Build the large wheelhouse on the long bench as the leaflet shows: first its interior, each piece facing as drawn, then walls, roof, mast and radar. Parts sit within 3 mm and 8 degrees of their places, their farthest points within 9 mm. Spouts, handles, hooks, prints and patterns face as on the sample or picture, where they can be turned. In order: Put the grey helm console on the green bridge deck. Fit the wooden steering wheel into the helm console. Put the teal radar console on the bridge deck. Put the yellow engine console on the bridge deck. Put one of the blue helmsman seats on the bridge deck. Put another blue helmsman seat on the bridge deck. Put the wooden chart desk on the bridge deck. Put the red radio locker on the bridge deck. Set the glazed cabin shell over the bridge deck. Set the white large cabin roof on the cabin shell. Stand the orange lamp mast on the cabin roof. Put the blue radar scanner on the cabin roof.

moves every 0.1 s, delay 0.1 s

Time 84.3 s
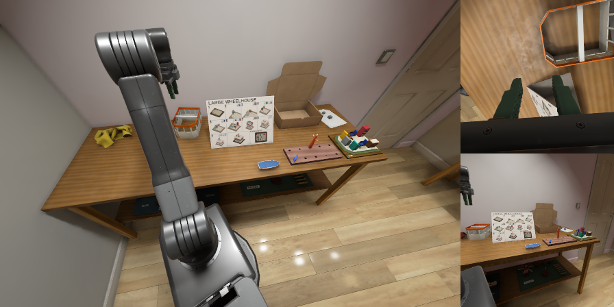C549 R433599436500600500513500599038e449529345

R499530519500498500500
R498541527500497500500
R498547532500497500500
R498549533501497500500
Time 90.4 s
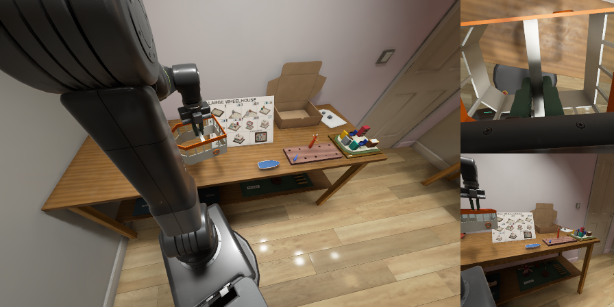C549 R470609375500600500591500542013e470506294

hold
hold
R501499500
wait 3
B499498500
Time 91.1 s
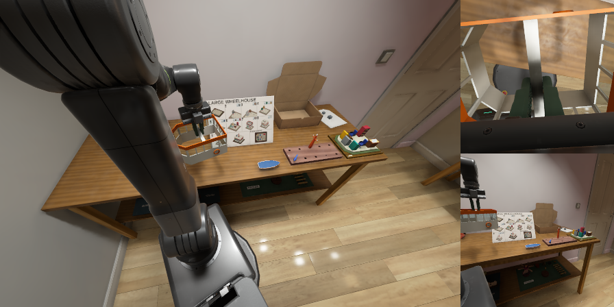C549 R470610375500600500591500542013e470506294

B498494500
B496489500
B494482500
B491476499
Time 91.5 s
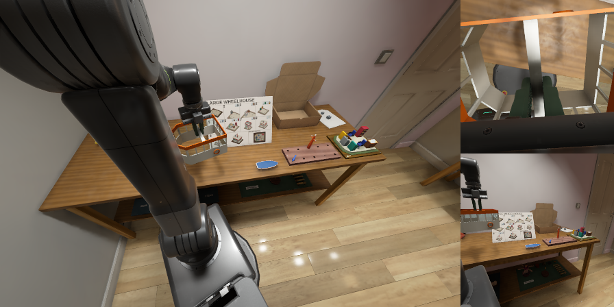C549 R470610375500600500591500542013e470506294

B489470499
B487465499
B486460500
B484455500
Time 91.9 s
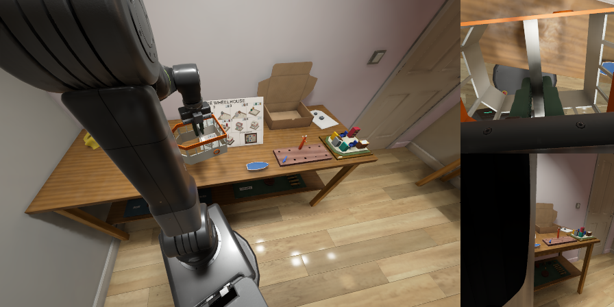C549 R470610375500600500591500542013e468506294

B483451499
B481447499
B480444499
B478441499
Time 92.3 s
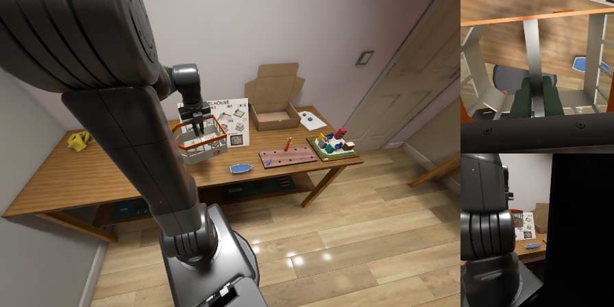C549 R470610375500600500591500542013e467506293

B477438499
B477435499
B477434499
B476434499
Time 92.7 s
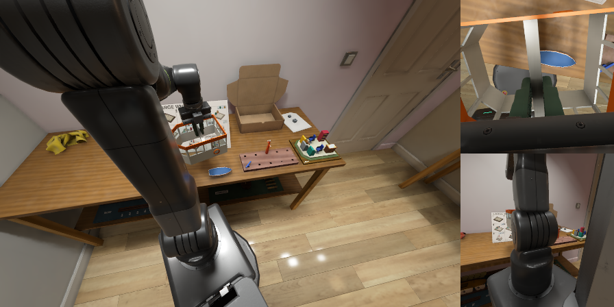C549 R470610375500600500591500542013e470506294

B476433498
B476433498
B476434499
B477435499
